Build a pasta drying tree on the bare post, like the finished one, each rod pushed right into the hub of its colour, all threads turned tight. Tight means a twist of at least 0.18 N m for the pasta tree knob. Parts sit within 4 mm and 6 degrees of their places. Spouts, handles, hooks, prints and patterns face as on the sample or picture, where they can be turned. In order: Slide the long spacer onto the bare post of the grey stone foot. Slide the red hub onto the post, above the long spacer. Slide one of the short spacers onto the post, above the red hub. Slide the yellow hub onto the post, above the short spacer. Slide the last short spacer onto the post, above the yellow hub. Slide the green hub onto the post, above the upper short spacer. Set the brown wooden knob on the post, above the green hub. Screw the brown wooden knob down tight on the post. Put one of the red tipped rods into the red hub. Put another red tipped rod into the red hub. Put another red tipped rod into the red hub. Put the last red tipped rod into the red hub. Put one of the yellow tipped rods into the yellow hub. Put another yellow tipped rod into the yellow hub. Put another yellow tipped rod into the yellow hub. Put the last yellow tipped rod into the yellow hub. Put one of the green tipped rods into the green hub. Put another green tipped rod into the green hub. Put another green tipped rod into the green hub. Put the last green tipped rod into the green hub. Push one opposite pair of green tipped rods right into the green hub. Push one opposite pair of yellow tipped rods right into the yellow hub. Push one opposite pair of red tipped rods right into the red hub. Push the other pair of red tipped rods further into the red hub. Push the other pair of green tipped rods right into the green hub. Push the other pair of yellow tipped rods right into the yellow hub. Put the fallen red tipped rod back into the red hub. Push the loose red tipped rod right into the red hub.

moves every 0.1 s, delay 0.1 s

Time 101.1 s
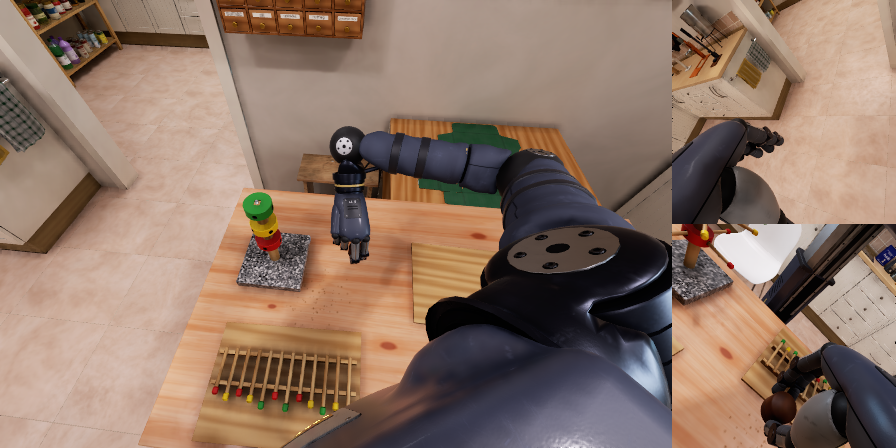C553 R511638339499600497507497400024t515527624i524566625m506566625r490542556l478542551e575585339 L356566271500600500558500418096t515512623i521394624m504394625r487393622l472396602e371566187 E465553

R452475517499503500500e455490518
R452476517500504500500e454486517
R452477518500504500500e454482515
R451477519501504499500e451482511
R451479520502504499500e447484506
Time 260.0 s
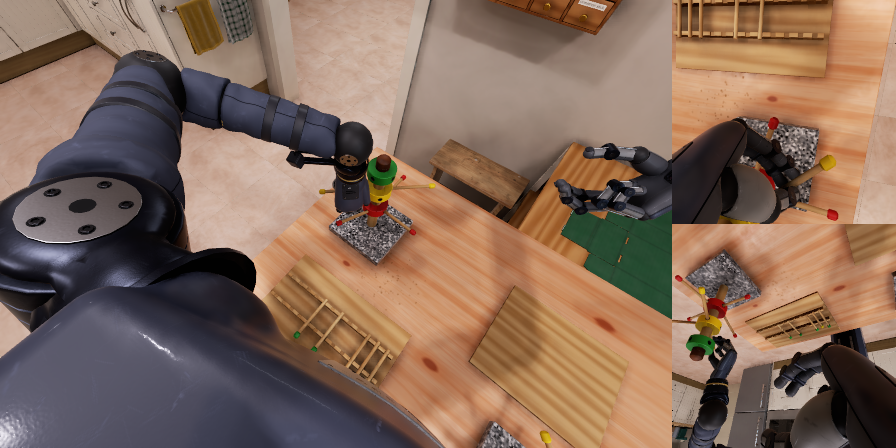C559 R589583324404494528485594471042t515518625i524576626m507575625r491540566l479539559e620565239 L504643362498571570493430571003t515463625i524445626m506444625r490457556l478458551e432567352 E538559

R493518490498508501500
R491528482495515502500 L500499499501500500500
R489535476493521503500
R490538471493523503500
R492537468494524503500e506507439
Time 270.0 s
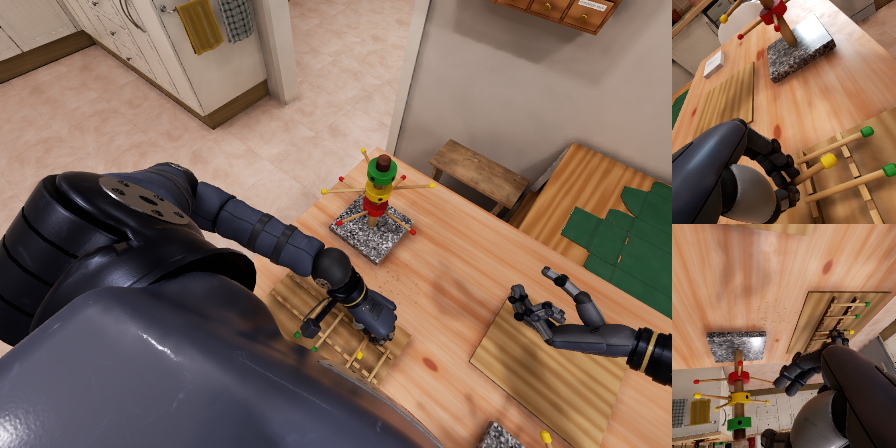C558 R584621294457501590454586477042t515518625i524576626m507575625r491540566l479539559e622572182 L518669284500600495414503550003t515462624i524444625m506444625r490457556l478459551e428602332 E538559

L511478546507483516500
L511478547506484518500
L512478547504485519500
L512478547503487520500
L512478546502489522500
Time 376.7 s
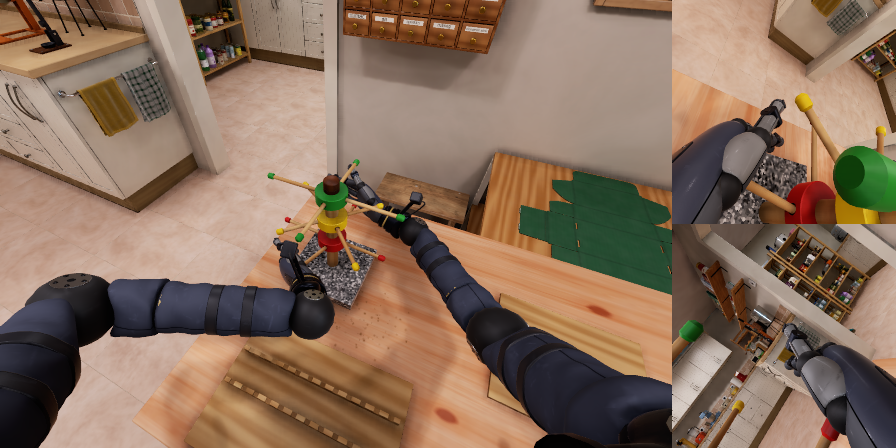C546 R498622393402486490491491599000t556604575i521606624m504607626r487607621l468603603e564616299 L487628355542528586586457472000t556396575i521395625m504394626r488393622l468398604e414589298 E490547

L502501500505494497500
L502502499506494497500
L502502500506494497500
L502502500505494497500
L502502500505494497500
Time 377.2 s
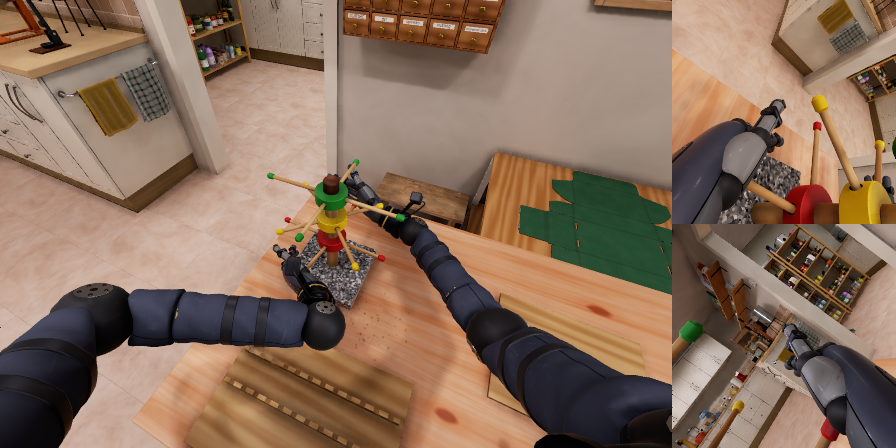C546 R498622393402486490491491599000t556604575i521606624m504607626r487607621l468603603e564616299 L487629355534518592586455477000t556396575i521395625m504394626r488393622l468398604e419593297 E490547

L502501500505495498500
L500501498503497499500
L498500495
L496500493
L495500491500499500500
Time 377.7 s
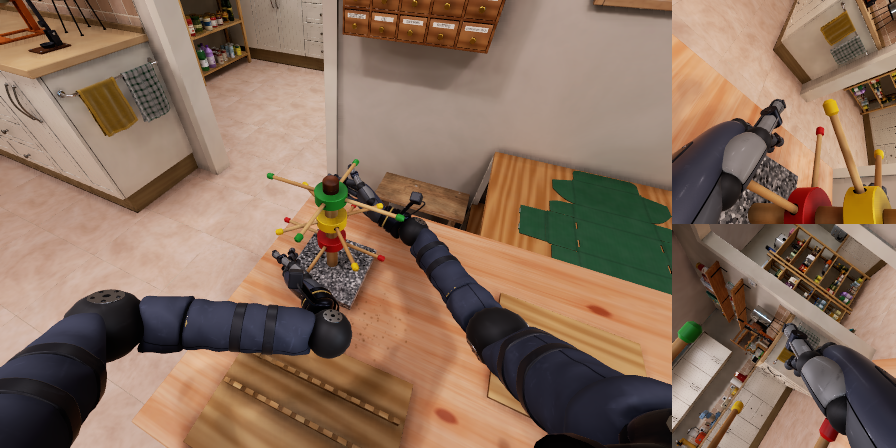C546 R498623393402486490491491599000t556604575i521606624m504607626r487607621l468603603e564616299 L487629353529512595586454479000t556396575i521395625m504394626r488393622l468398604e421596296 E490547

L496500494
hold
hold
hold
R497500497 L501499501
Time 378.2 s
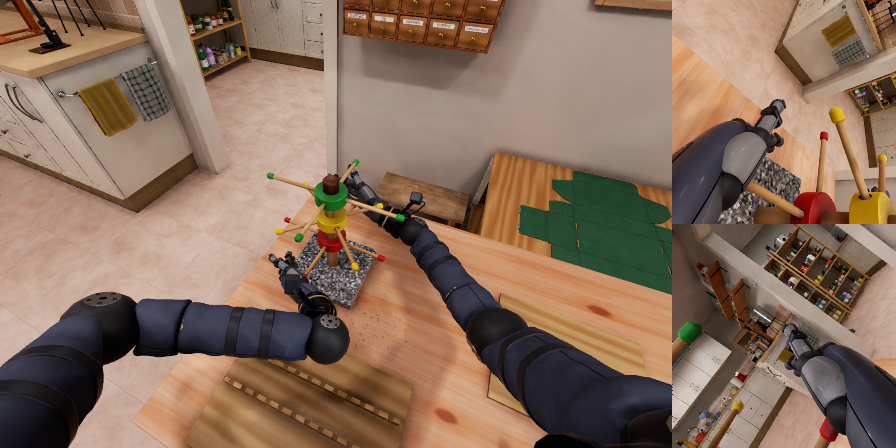C546 R498623393402486490491491599000t556604575i521606624m504607626r487607621l468603603e564616299 L485629351528512595586454480000t556396575i521395625m504394626r488393622l468398604e420597295 E490547

R494500495 L502499502
R493500493 L503499503
R493500493 L503499503
R494500492 L503499503
R495500490 L502499503
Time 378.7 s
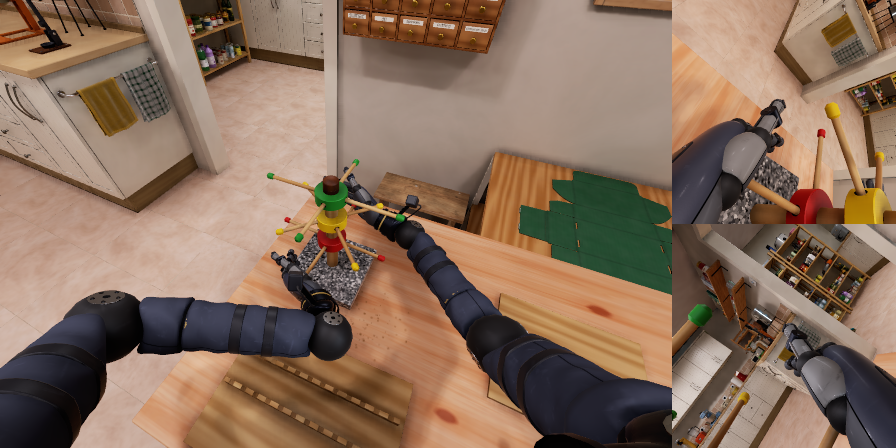C546 R495623390402486490491491599000t556604575i521606624m504607626r487607621l468603603e564618297 L487629352528512595586454480000t556396575i521395625m504394626r488393622l468398604e421596296 E490547

R496500492 L502500504
R497500494 L503500505
R497500494 L503500505
R495501493 L504501504
R494501492 L506501506
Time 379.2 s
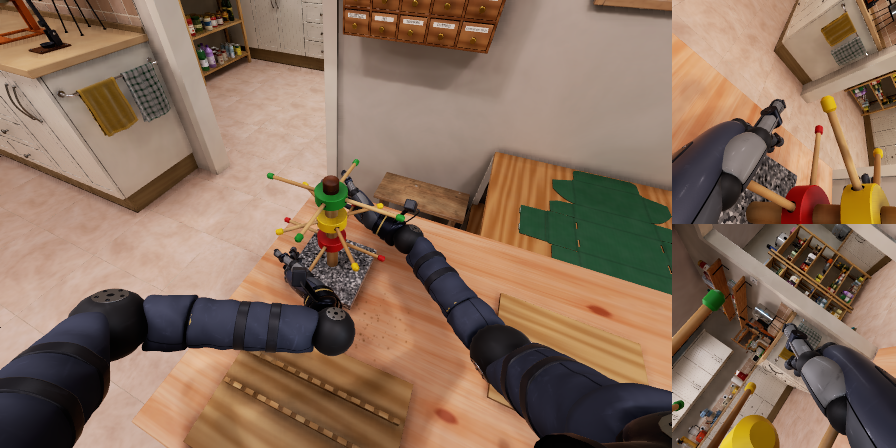C546 R494623387401486489491490599000t556604575i521606624m504607626r487607621l468603603e565620294 L488629354528512595586454480000t556396575i521395625m504394626r488393622l468398604e422596296 E490547

R493502491 L508500508
R493502491 L507500509
R493501491499501501500 L506499509
R492501490 L505499510
R492501490 L505498511
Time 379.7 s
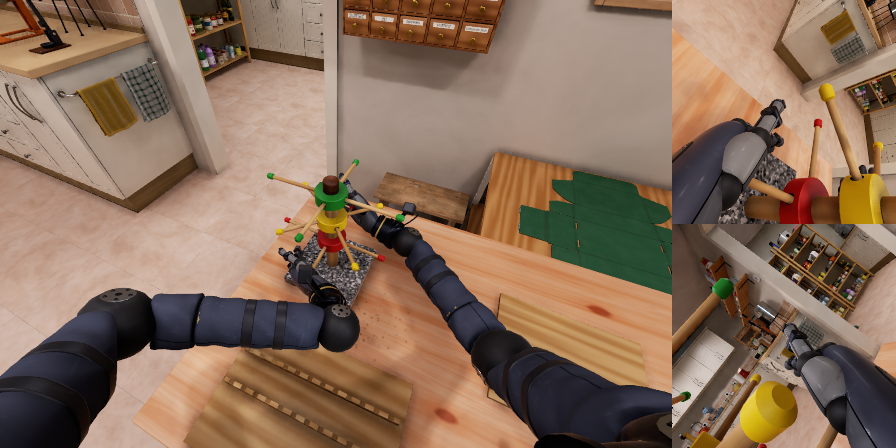C546 R493623384402486488489490599000t556604575i521606624m504607626r487607621l468603603e566621292 L490630356529512595586454480000t556396575i521395625m504394626r488393622l468398604e425597297 E490547

R493501491 L506498513
R494502492 L507498513
R494502492
hold
hold
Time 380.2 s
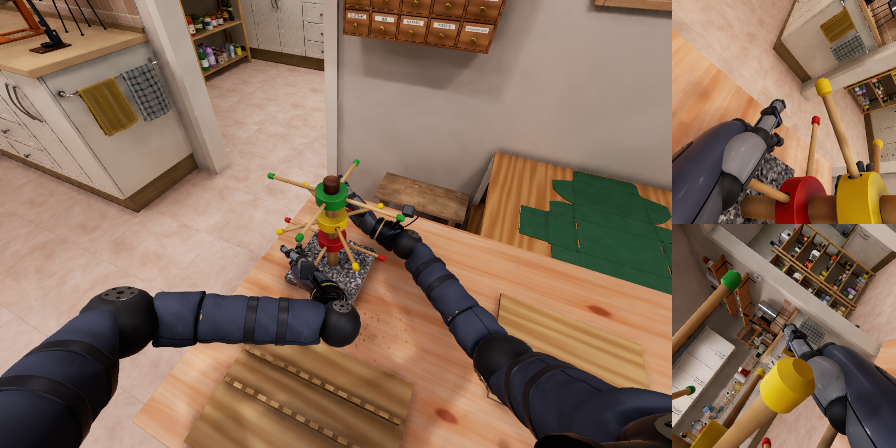C546 R492623382402487488489490599000t556604575i521606624m504607626r487607621l468603603e567622290 L490630358529513595586454480000t556396575i521395625m504394626r488393622l468398604e426596297 E490547

hold
R492502494 L507495508
R492503495 L507493508
hold
hold
R493502494 L506496508
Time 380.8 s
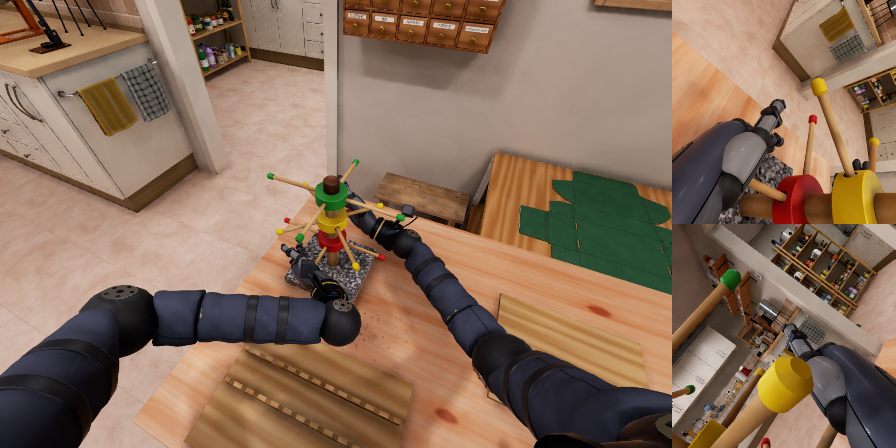C546 R492623383402487487488489599000t556604575i521606624m504607626r487607621l468603603e566622291 L491629358529513595586454479000t556396575i521395625m504394626r488393622l468398604e426596298 E490547

hold
R494502495 L506496507
R496502499498503501500 L503497503501500500500
R501502505497505501500 L498497498502502501500
R515502513492510499500 L484499492504504505500
R529501519487514498500e527498494 L469500488505507510500
R534499515483514496500 L462499498505511514500
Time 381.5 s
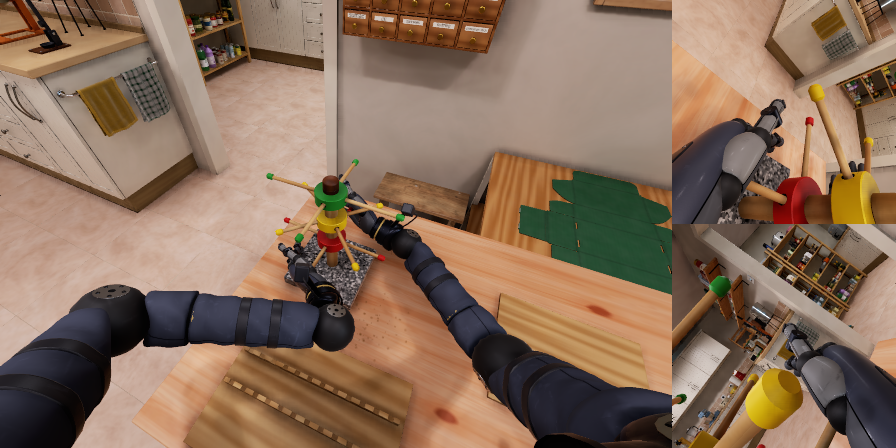C546 R494624385401487494494495600000t556604575i521606624m504607626r487607621l468603603e567622290 L488628356533510594587458474000t556396575i521395625m504394626r488393622l468398604e421595297 E490547

R530499505481513495500 L462498514505513516500
R525499497482512495500 L471498524508516512500
R521499493485510496500 L481498526510519507500
R519499489488510496500 L487498526512520503500
R519501484490511495500 L491497526513520500500
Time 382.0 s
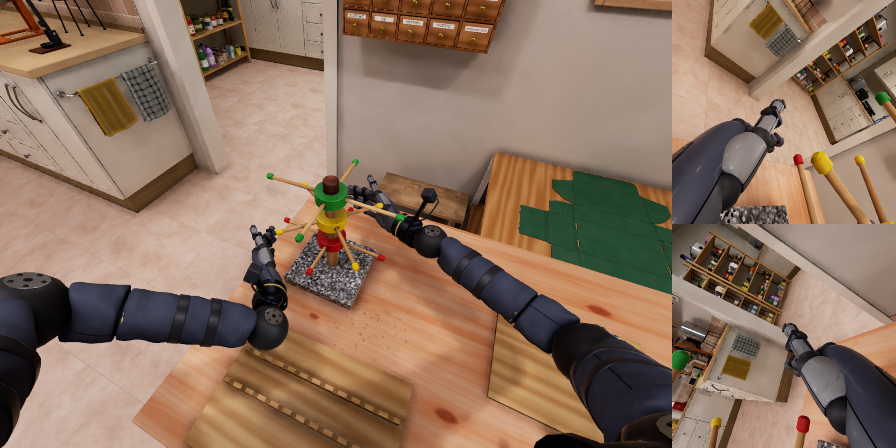C546 R508623389402496518516523596000t556604575i521606624m504607626r487607621l468603603e596609291 L473628362553508585584481450000t556396575i521395625m504394626r488393622l468398604e402583295 E490547

R521504473495514494500 L495497526513519499500
R521506462501517494500 L499498528514519499500
R515507454507519495500 L504496531514519500500
R507506451511519496500 L509495533513518501500e520508509
R498505454510518497500 L515495531509513502500e524509510
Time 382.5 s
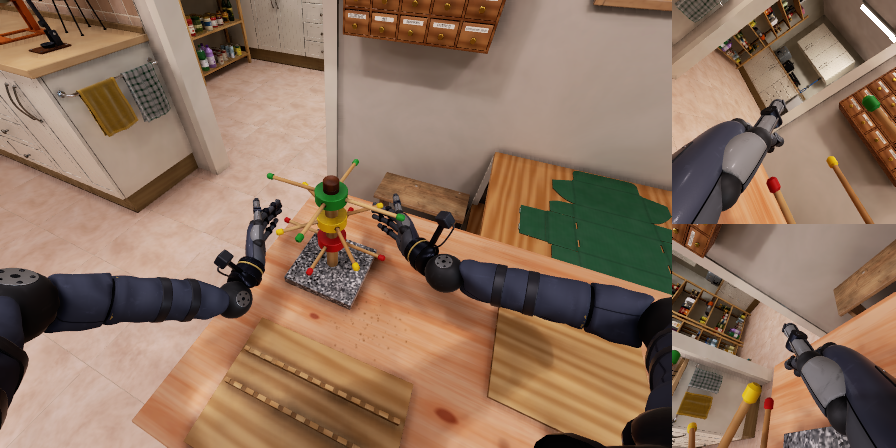C546 R520625373412507547547526584000t556604575i521606624m504607626r487607621l468603603e613593289 L471625378582489556557502418000t556396575i521395625m504394626r488393622l468398604e402581295 E490547

R491504462506516499500 L519495524504507501500
R489503477503510500500 L517495514
R490502491501504500500 L511498504
R493501498500501500500 L505500500500499500500
hold
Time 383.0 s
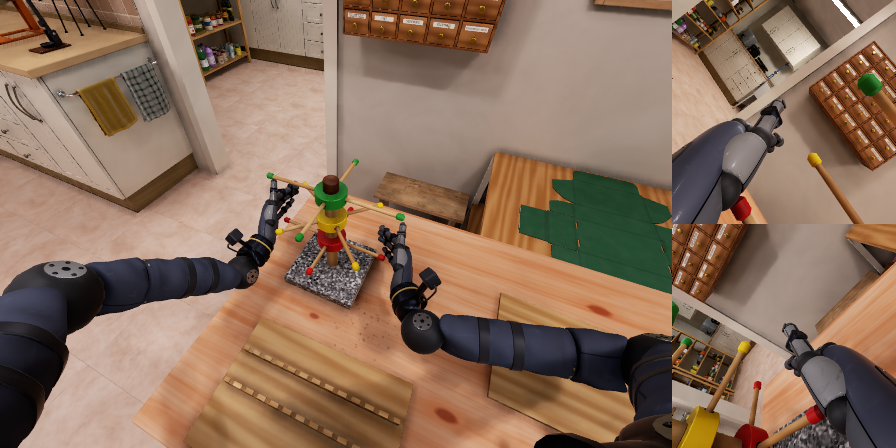C546 R518627357426504567566517573000t556604575i521606624m504607626r487607621l468603603e608604283 L479623387589486544545510411000t556396575i521395625m504394626r488393622l468398604e411583299 E490547

R499500500
hold
L501499499
R497500501 L503499499
R494500503 L506499498
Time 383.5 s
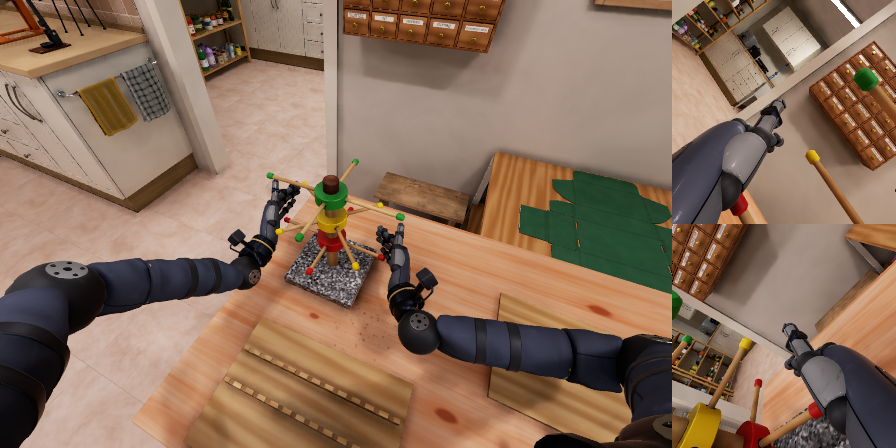C546 R517627357426504567566517573000t556604575i521606624m504607626r487607621l468603603e607605283 L480623387589486544546510412000t556396575i521395625m504394626r488393622l468398604e412584299 E490547

R492499504 L509499497
R491499504 L509499496
R491500504 L509499495
R491500505 L510500495
R492500504 L508500496
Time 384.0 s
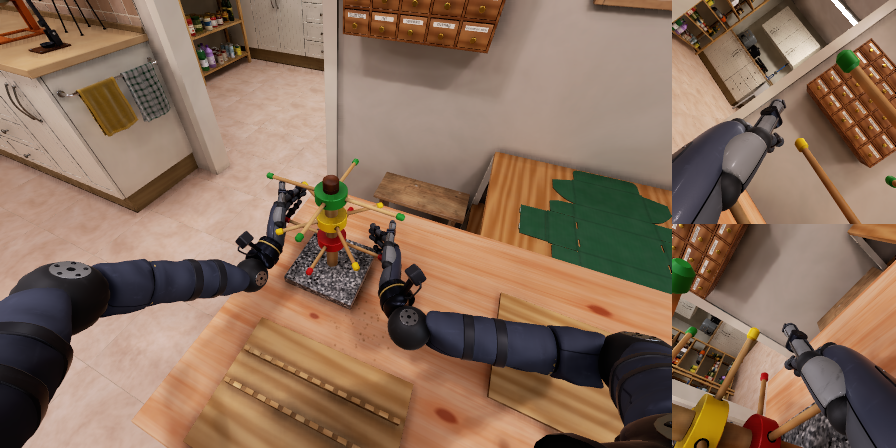C546 R512627359426504567566517573000t556604575i521606624m504607626r487607621l468603603e604607285 L485622385589486544546510412000t556396575i521395625m504394626r488393622l468398604e413584299 E490547

R493500503 L506500497
R495501504 L505501495
R494501505 L506501493
R494501505 L507501493
R495500504 L510501493
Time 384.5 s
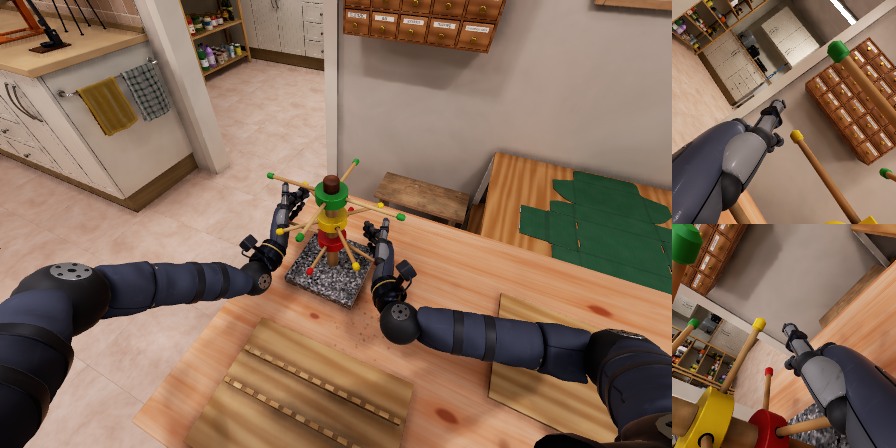C546 R509627362426504567566517573000t556604575i521606624m504607626r487607621l468603603e601609286 L487622383589486544545510412000t556396575i521395625m504394626r488393622l468398604e413584299 E490547

R496500503 L512500493
R495500503 L514500493
R495499503 L515499493
R495499503 L515500493
R494499504 L516500494
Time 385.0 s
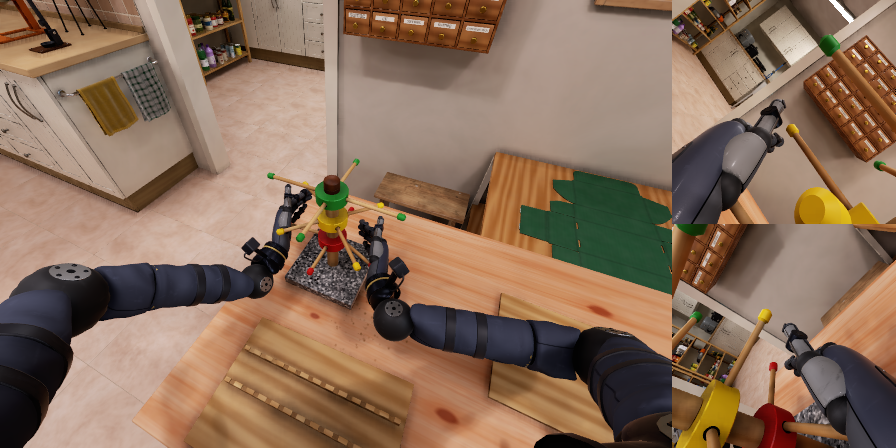C546 R507627363425504567566517573000t556604575i521606624m504607626r487607621l468603603e598610288 L488622382589487543545511411000t556396575i521395625m504394626r488393622l468398604e413585299 E490547

R493499505500501500500 L519501494
R494499506 L519501494
hold
hold
hold
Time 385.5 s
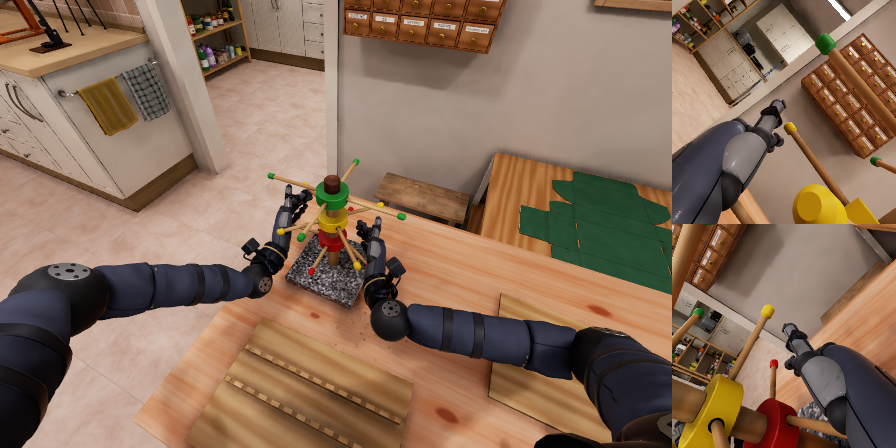C546 R506628363426505567566517573000t556604575i521606624m504607626r487607621l468603603e597610289 L489622381590487542543512411000t556396575i521395625m504394626r488393622l468398604e413584299 E490547

R496499510 L521502496
R495499513 L523502496
hold
R494499511
R492500510 L511503499
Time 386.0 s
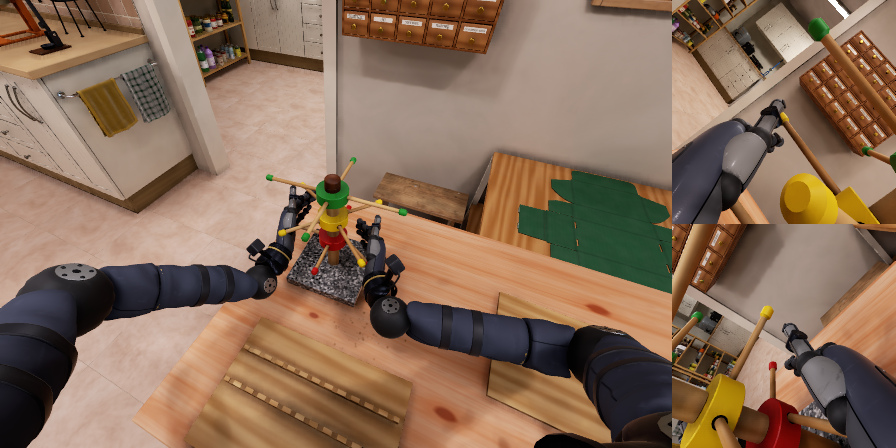C546 R505627365425505567566517573000t556604575i521606624m504607626r487607621l468603603e596610290 L491622381590487542544512411000t556396575i521395625m504394626r488393622l468398604e414585300 E490547

hold
hold
L503501501
L496500503
L489500506
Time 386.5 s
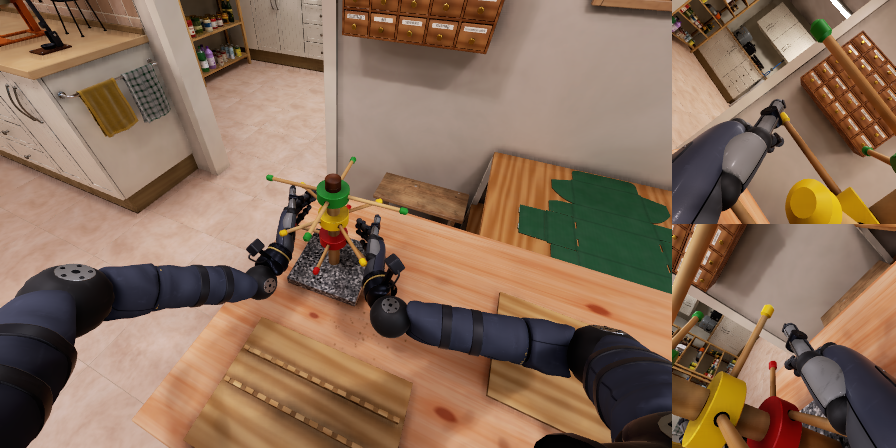C546 R505627365425505566566517573000t556604575i521606624m504607626r487607621l468603603e596610290 L490622381590487542544511411000t556396575i521395625m504394626r488393622l468398604e413585300 E490547

L485500507e496496500
L488499505
hold
R499500503 L500501500
hold
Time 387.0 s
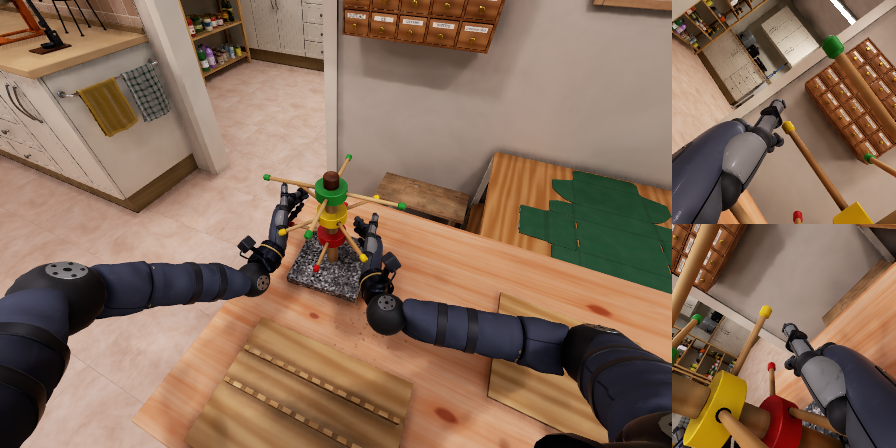C546 R504627366426504567566517573000t556604575i521606624m504607626r487607621l468603603e595611290 L486622383589486544545510411000t556396575i521395625m504394626r488393622l468398604e412584300 E490547

hold
L500500501
hold
L499500502
hold
hold
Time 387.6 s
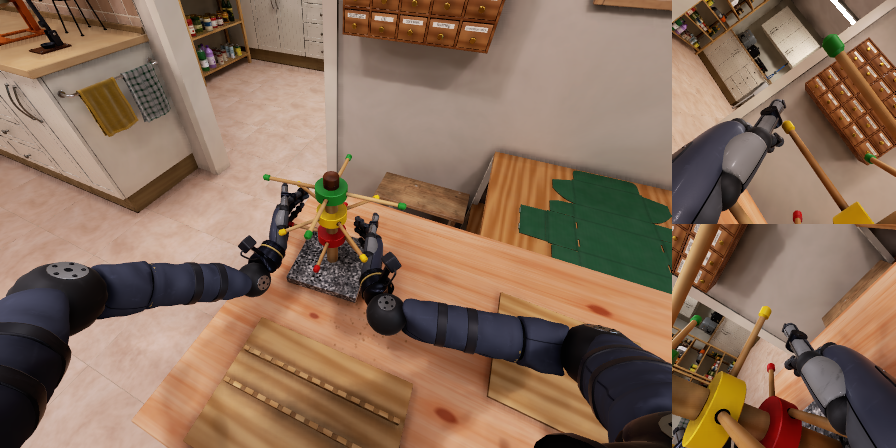C546 R504627366426504567567517573000t556604575i521606624m504607626r487607621l468603603e595611290 L486622383589486544546510412000t556396575i521395625m504394626r488393622l468398604e412584299 E490547

L500501500
hold
R501500501
R505500498
R509500496
R511500494
R509500495e509494498
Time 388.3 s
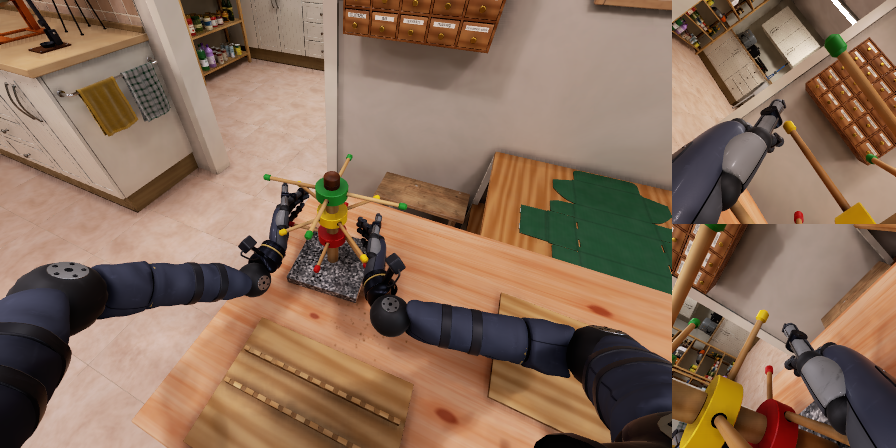C546 R506627365426504567567517573000t556604575i521606624m504607626r487607621l468603603e597610288 L486622383589486544546510412000t556396575i521395625m504394626r488393622l468398604e412584299 E490547

hold
R501499500
hold
R500500499
hold
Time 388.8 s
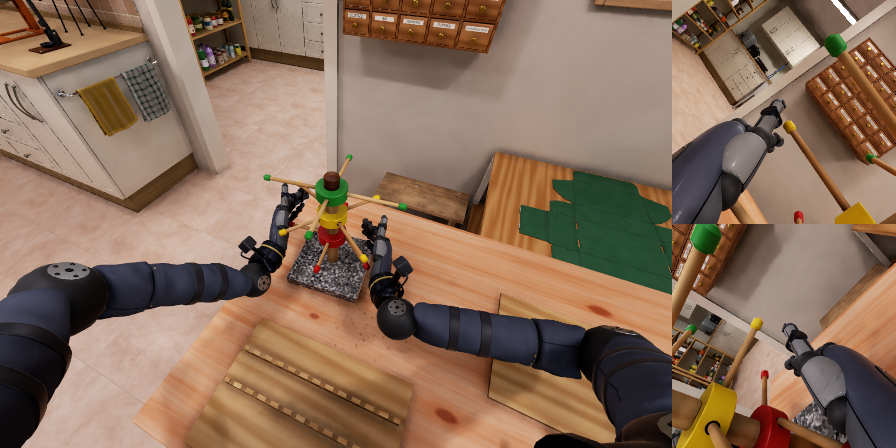C546 R509627363426504567567517572000t556604575i521606624m504607626r487607621l468603603e599609288 L486622383589486544546510412000t556396575i521395625m504394626r488393622l468398604e412584299 E490547

hold
hold
hold
R507498500503504500500 L495502502
R513496501506507499500 L490504504
R515495499511506495500 L488505505
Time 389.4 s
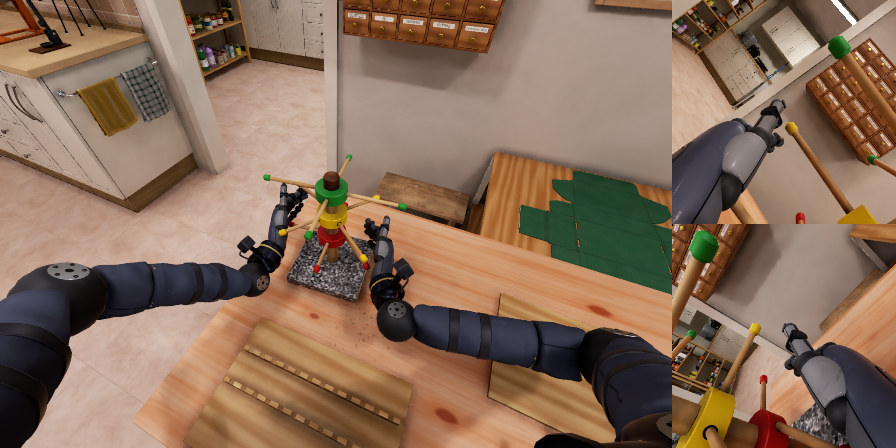C546 R511627363429502570570515570000t556604575i521606624m504607626r487607621l468603603e599609287 L485623383589486544546510412000t556396575i521395625m504394626r488393622l468398604e412584299 E490547

R514495496515502491500 L489504507500501500500
R506499488516497489500 L493503507
R497503483515494490500 L497501505
R492504488509496494500 L500501502
R491503495503499498500 L502500500
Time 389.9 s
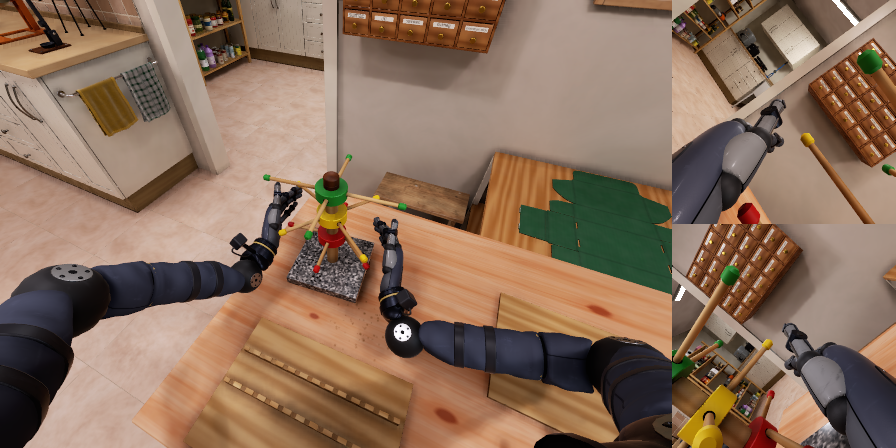C546 R514626358427496568568485572000t556604575i521606624m504607626r487607621l468603603e601610284 L481624386589486543545510411000t556396575i521395625m504394626r488393622l468398604e412585299 E490547

R494501499501500499500 L502500499
hold
hold
hold
hold
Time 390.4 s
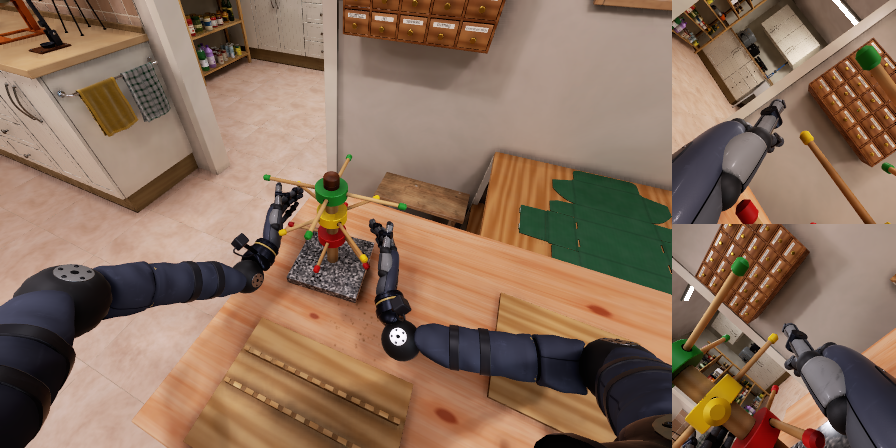C546 R512626358427496568568483571000t556604575i521606624m504607626r487607621l468603603e599611284 L482625386589486543545510411000t556396575i521395625m504394626r488393622l468398604e413585299 E490547

hold
R500499501 L499499499
hold
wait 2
R501495495503500498500 L499500500499502500500
R501490489507500496500 L498500500499503500500
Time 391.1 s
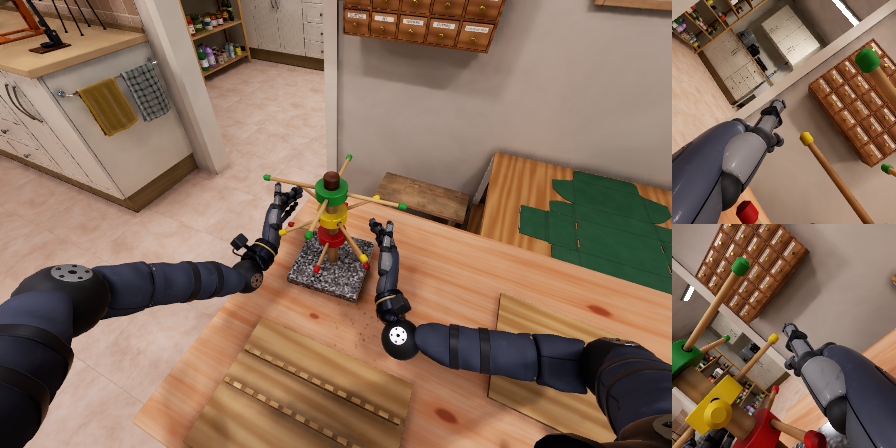C546 R512626358427495568568482571000t556604575i521606624m504607626r487607621l468603603e600611284 L481624386589486543544510411000t556396575i521395625m504394626r488393622l468398604e412585299 E490547

R500488486512500491500e504496501 L497500500499502500500
R498488486518499486500 L498501499499502501500
R498488487520498484500 L498500500499503501500
R498489487519498483500 L498500501498503500500
R498490488519497483500 L497500500498502500500
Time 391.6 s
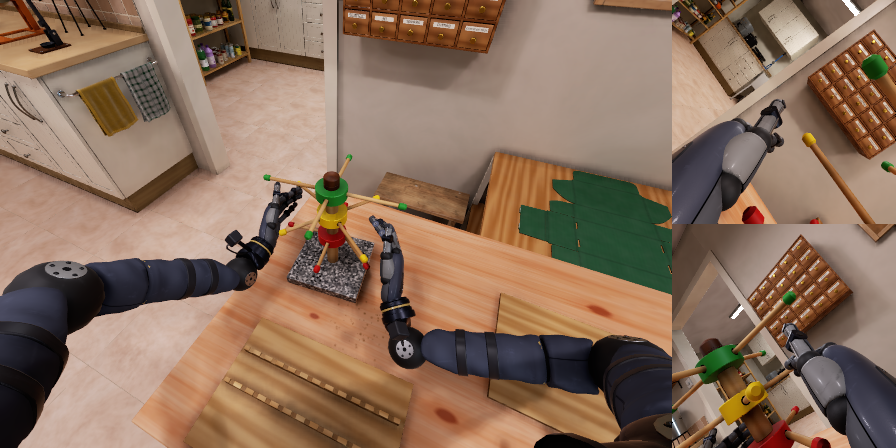C546 R511619350425493565559448562000t556604575i521606624m504607626r487607621l468603603e602609284 L480625386591488539540508409000t556396575i521395625m504394626r488393622l468398604e411583299 E490547

R498491489519496483500 L497500499499502500500
R499492490518496482500 L498500499499504501500
R499493490518495482500e511483507 L498500499498506501500
R499493491518494482500 L498500499497506501500e495497499
R500494492517494482500 L498500499497506501500
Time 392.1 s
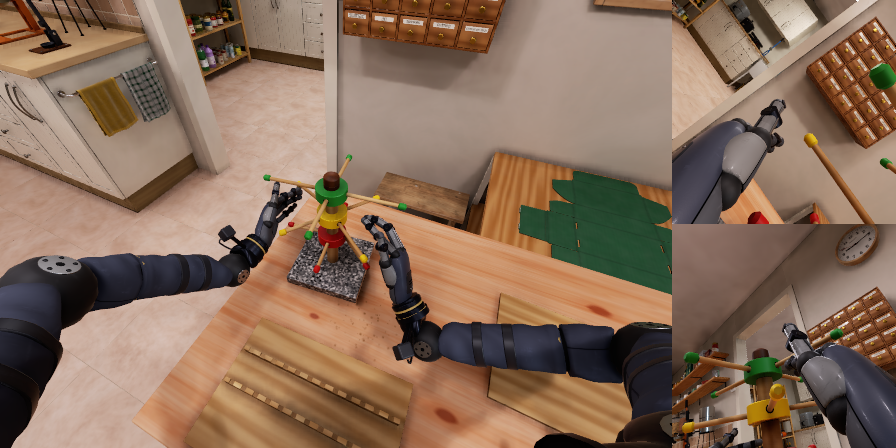C546 R510615344418499558530414541000t556604575i521606624m504607626r487607621l468603603e607602286 L479625385594490532532505406000t556396575i521395625m504394626r488393622l468398604e410581300 E490547

R500495492517493483500 L498500498497506501500e495498499
R500495492517492483500 L499499498497506501500
R500497492518492483500 L499501498497505501500e497498499
R500497492518492483500 L498501499497505501500
R500498493518491484500 L498501498497506500500e498498500
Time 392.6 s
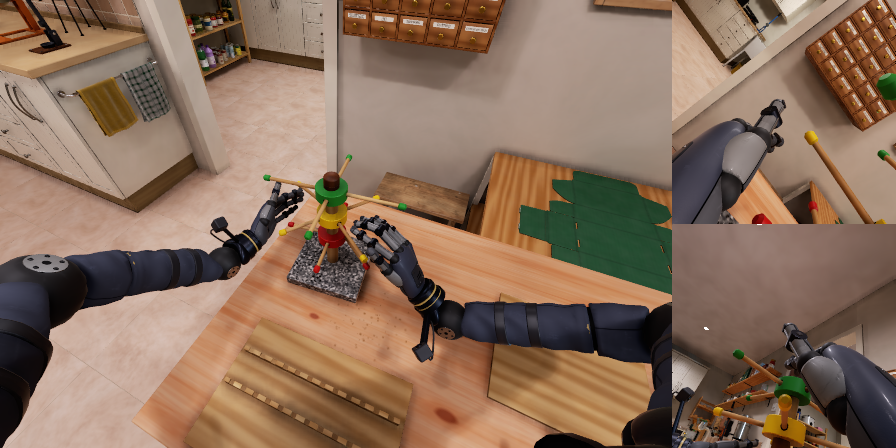C546 R510613339413510548495401510000t556604575i521606624m504607626r487607621l468603603e613592289 L478625384597493522522500402000t556396575i521395625m504394626r488393622l468398604e408580299 E490547

R500498493518490485500 L499500498497506501500
R501499493519490486500 L500501497497506501500e498498500
R501500493520491487500 L500500497497506501500
R501501494520491488500 L500501497497505501500e499498500
R501502495521490488500 L500500497498505501500
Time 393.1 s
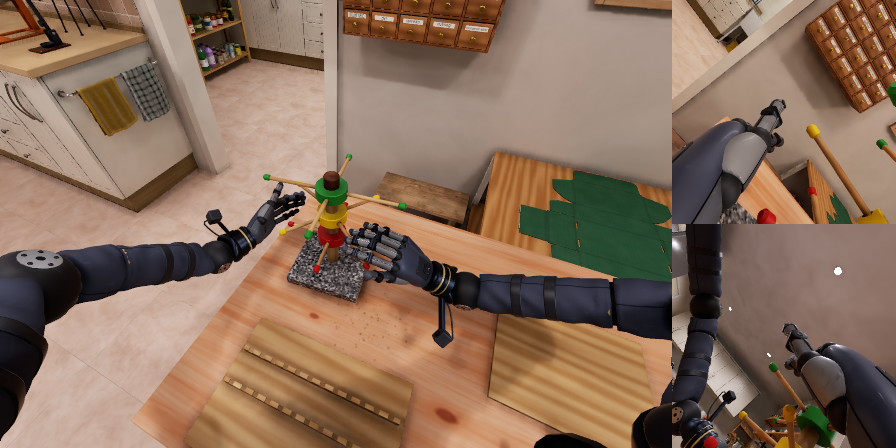C546 R510613335409519538469409471000t556604575i521606624m504607626r487607621l468603603e617583291 L478625382599496511511495401000t556396575i521395625m504394626r488393622l468398604e407578299 E490547

R501503495522490490500 L500501496497506501500e500499501
R500505495523491492500 L500500497497506501500e500498501
R500507495523493493500 L501501496497505501500
R501507496524493494500 L504501495498505501500
R502508498525494495500 L506500494498505501500e500499500
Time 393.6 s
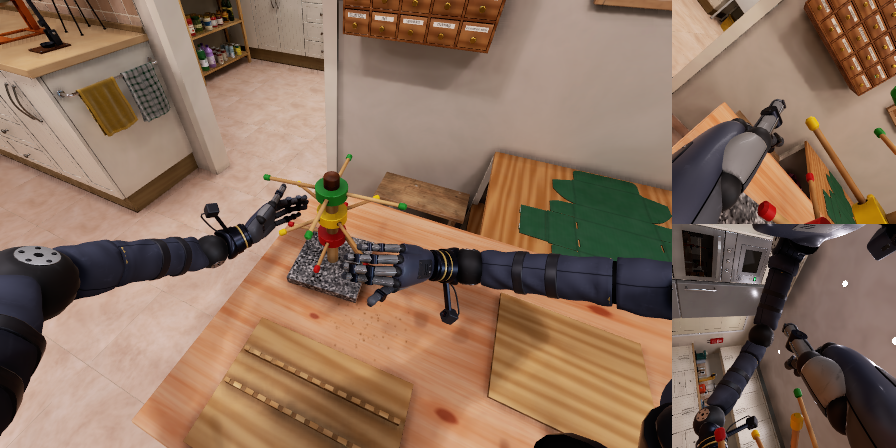C546 R510616332407520532463437432000t556604575i521606624m504607626r487607621l468603603e616579295 L479626380600498501501489401000t556396575i521395625m504394626r488393622l468398604e407576300 E490547

R501510499525496496500 L505501494497505501500e498500498
R500511499525497497500 L504501494497504501500e499499500
R500511501525498497500 L504501495497504502500e500498501
R500512503525499497500 L505501494497505502500e500498501
R499513504525500496500 L504501495498504501500
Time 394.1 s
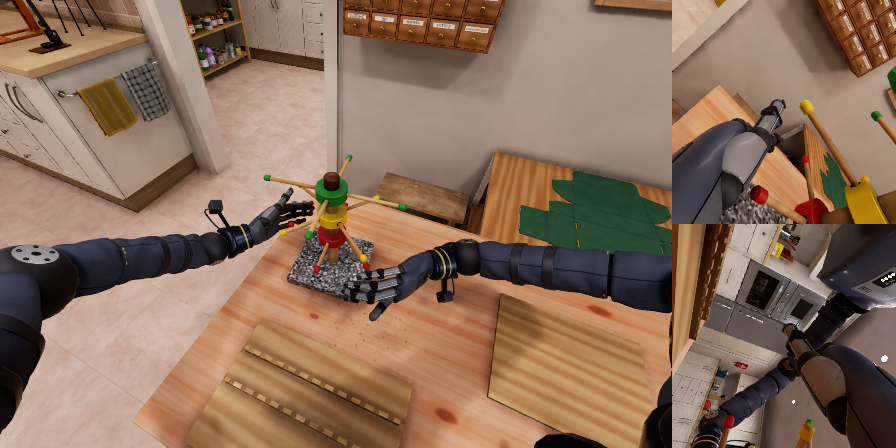C546 R511622332406510533465480408000t556604575i521606624m504607626r487607621l468603603e615578297 L481627376600500493493484402000t556396575i521395625m504394626r488393622l468398604e407576300 E490547

R498514506525500495500e499499502 L504500496499503500500
R497514509525501494500e499497503 L503499498
R494514513524502493500 L502500499
R492512515523502491500 L502500499
R489509520522501490500 L502500498
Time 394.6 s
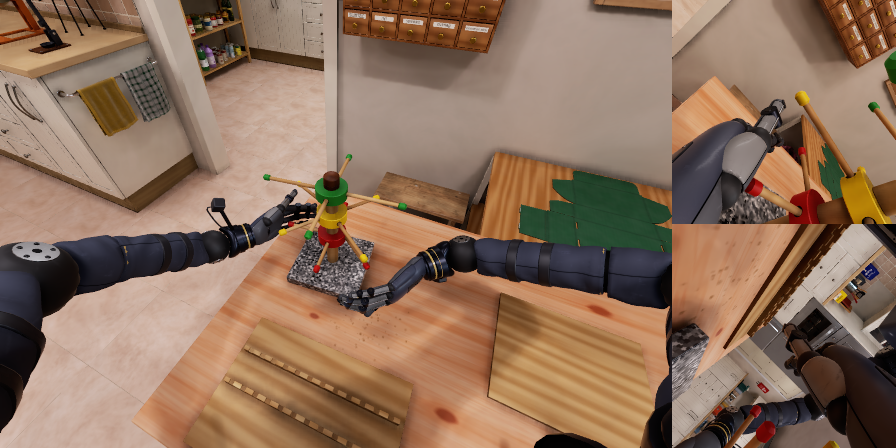C546 R509629338408503538464528411000t556604575i521606624m504607626r487607621l468603603e614578298 L483627375599500489489482402000t556396575i521395625m504394626r488393622l468398604e407575300 E490547

R487507522519501490500 L502500498
R489504516512501493500 L502500499
R494501509506501496500 L502500499
R498500504
hold
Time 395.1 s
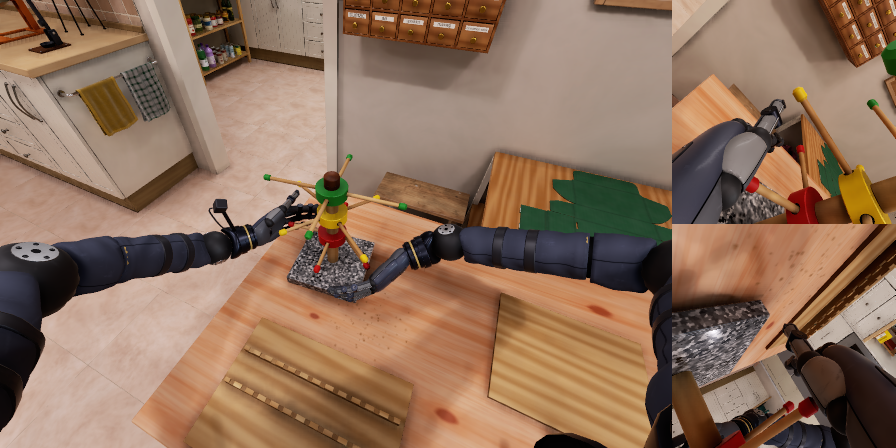C546 R504631346409505540468554422000t556604575i521606624m504607626r487607621l468603603e611576303 L484627374599500489489482402000t556396575i521395625m504394626r488393622l468398604e407575300 E490547

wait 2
L501500500
L504500499
L507499498
L508499497
L508499497
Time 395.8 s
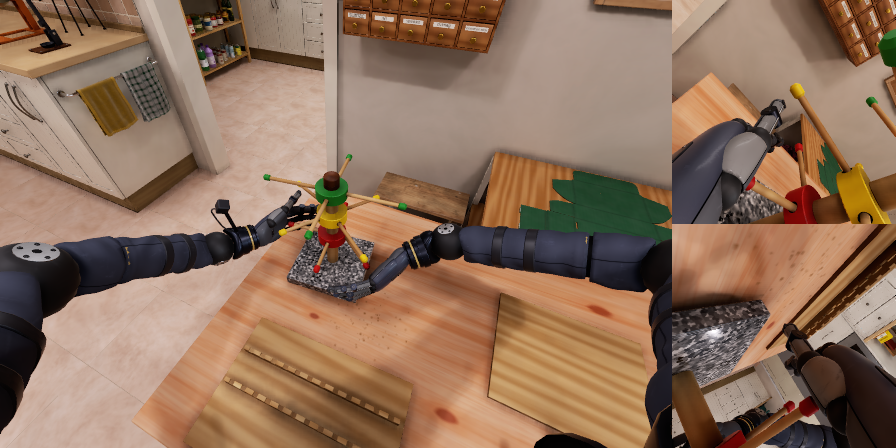C546 R504631346409505541468554422000t556604575i521606624m504607626r487607621l468603603e610576303 L486627373599500489489482402000t556396575i521395625m504394626r488393622l468398604e407575300 E490547

L508499497
L508499497
L508500497
L506500498
L504500499
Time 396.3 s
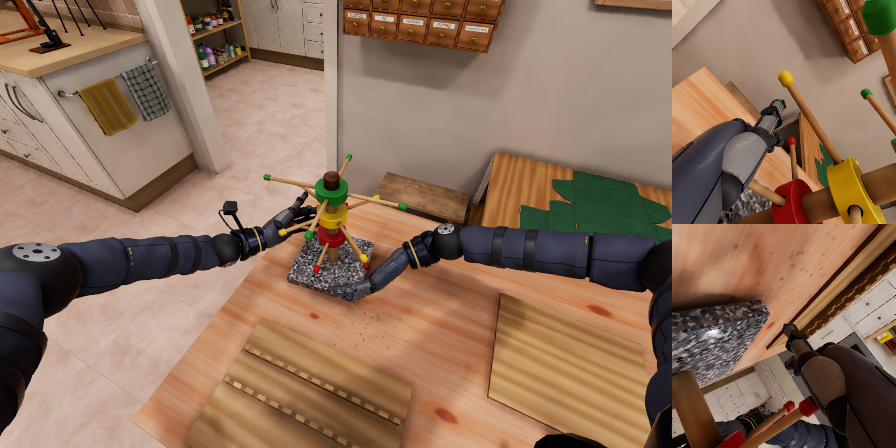C546 R504631346409505541468554422000t556604575i521606624m504607626r487607621l468603603e610576303 L490627372599500489489482402000t556396575i521395625m504394626r488393622l468398604e408576300 E490547

hold
hold
L503499499500503501500
L504499500500506501500
L504499501501507501500
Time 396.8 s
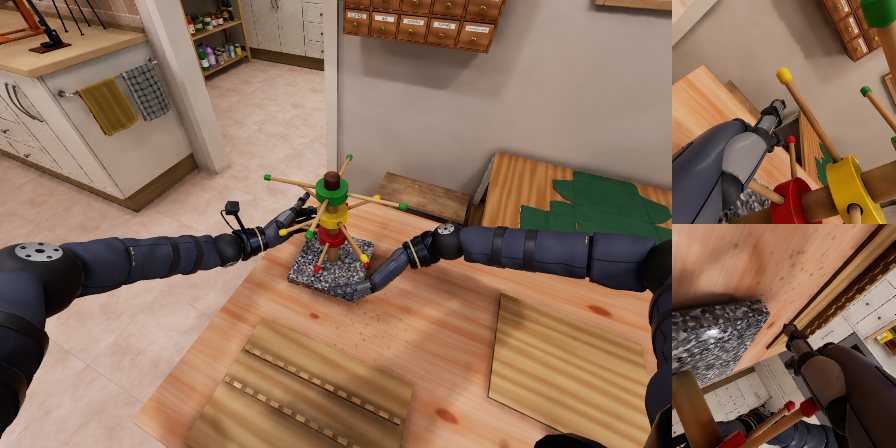C546 R504631346409506541468554422000t556604575i521606624m504607626r487607621l468603603e610576303 L491627372599501487488482402000t556396575i521395625m504394626r488393622l468398604e409575301 E490547

L504499501501508501500
L503499501501508501500
L502499501500507501500
L498499502500504501500e505504501
L494499504e499505498
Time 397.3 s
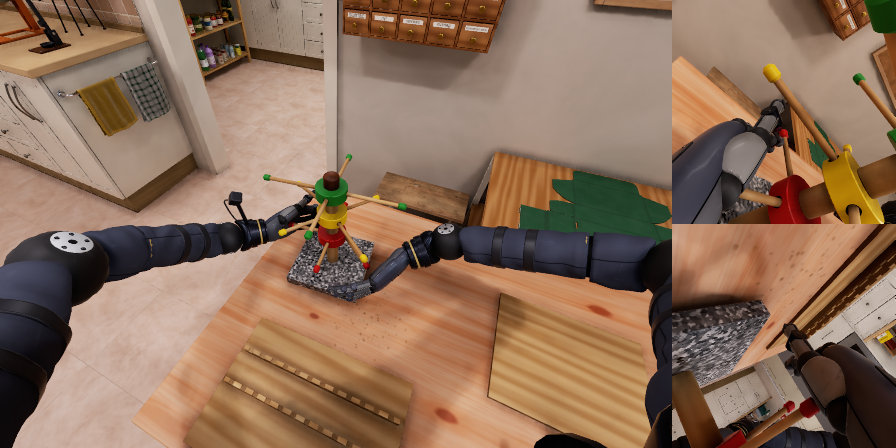C546 R504631346409505541468554422000t556604575i521606624m504607626r487607621l468603603e610576303 L492626372596503473474483405000t556396575i521395625m504394626r488393622l468398604e416574304 E490547

L491501505
L491500504
hold
L498500501
hold
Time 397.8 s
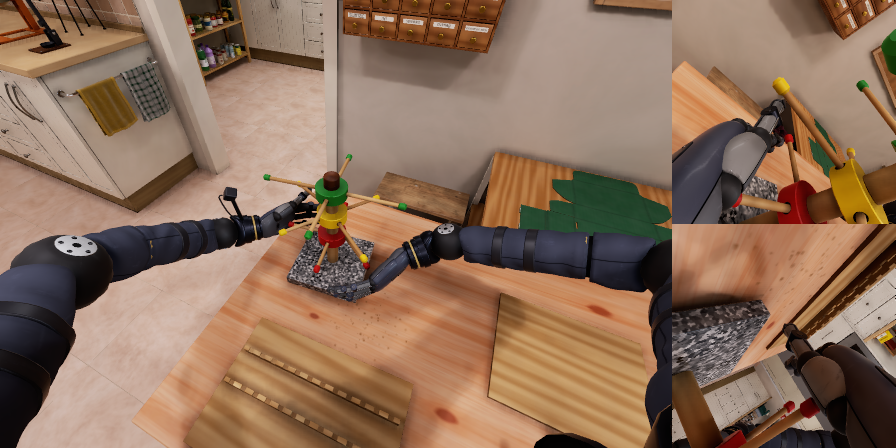C546 R504631346409505541468554422000t556604575i521606624m504607626r487607621l468603603e610576303 L489626374596504472473483405000t556396575i521395625m504394626r488393622l468398604e416576304 E490547

hold
R498501502
R497501503
R496502505
R495503506
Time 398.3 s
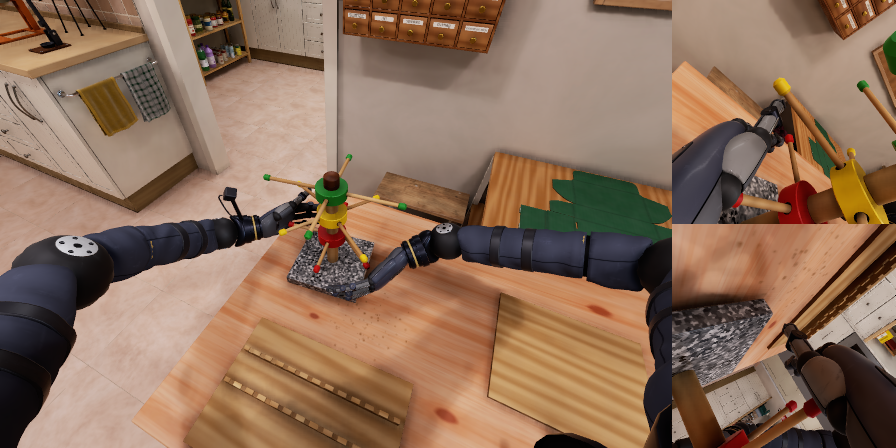C546 R503632347409505541468554422000t556604575i521606624m504607626r487607621l468603603e609577303 L489626374596504472473483405000t556396575i521395625m504394626r488393622l468398604e416576304 E490547

R494502507
R494501507
R495500507
R495500507
R496499505
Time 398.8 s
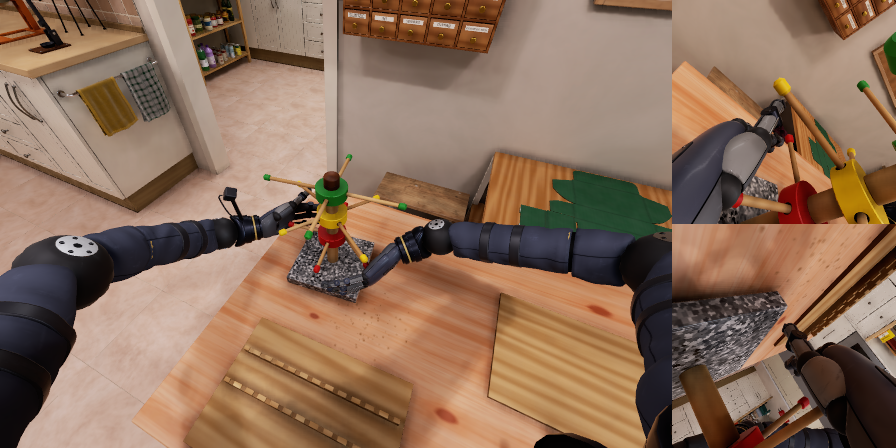C546 R501633350409505540468553422000t556604575i521606624m504607626r487607621l468603603e606578306 L489626374596504472473483405000t556396575i521395625m504394626r488393622l468398604e416576304 E490547

R498499503
R499499502
hold
R500500502499496499500
R501500502499492499500
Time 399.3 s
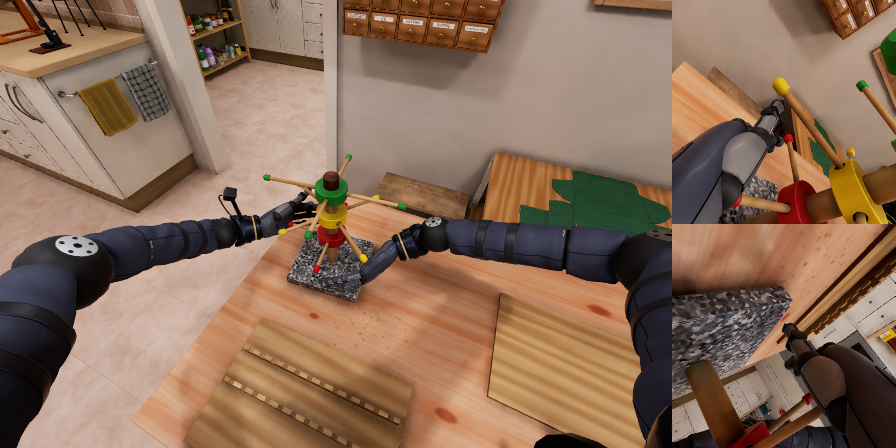C546 R499633352409505541468553422000t556604575i521606624m504607626r487607621l468603603e605578307 L489626374596504473473483405000t556396575i521395625m504394626r488393622l468398604e416576304 E490547

R502500502500491499500
R503500500500491499500
R504499500499491500500
R504499501499491500500
R503499502500491499500
